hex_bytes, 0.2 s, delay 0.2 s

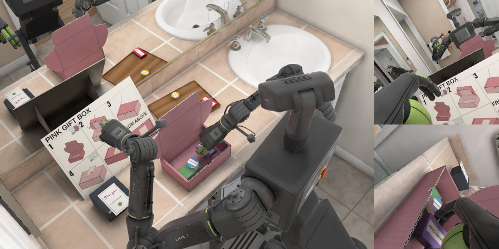R 1 1298 930, -30 91 28, -72 -3 -69, 41, tips 15 18 124, 23 74 125, 6 74 125, -10 42 56, -22 41 51. L -291 1015 790, -27 87 40, 69 47 -55, 50, tips 15 -15 124, 23 -79 125, 6 -79 125, -10 -40 66, -21 -39 60. Base. Camera 1356, -5 77 63, 100 6 0

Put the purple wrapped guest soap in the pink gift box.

8377F788A800800800BAC8008008008008008008008008008008008008008008008008008008008008007AD800800800800800800800800800800800800800800800800800800
